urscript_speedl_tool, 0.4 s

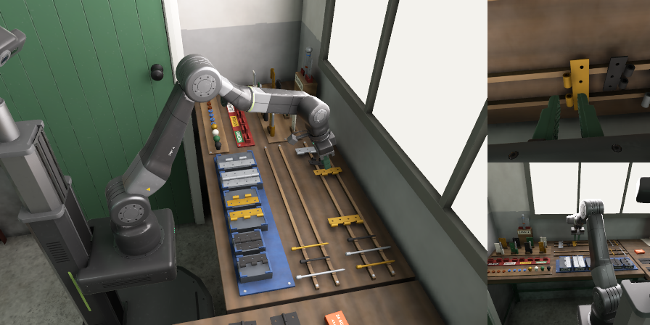R 267 818 969, 29 96 6, -18 0 98, 21. Base. Camera 881, -1 64 77, 100 2 0

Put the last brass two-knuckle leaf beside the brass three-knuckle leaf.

speedl(in_tool([0.013, -0.002, 0.042, 0.00, 0.00, 0.00]), a=5)
rq_move(207)
set_base([0.000, 0.000, 0.000])
